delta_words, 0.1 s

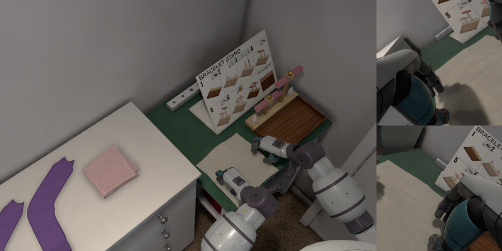R 307 1327 726, -17 97 17, -69 -24 68, 34, tips 22 31 153, 30 85 154, 6 85 154. L 163 1326 588, -15 97 19, 59 24 -77, 34, tips 22 -31 153, 30 -85 154, 6 -85 154. Base. Camera 1364, 0 83 55, 100 0 0

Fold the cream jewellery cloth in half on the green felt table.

R left 2 down 1 away 2 tipnear 1 cw 1 tipright 1 close 3t500502500i500498500m500497500 L left 3 down 1 away 3 tipnear 1 close 4t500497500i500503500m500503500
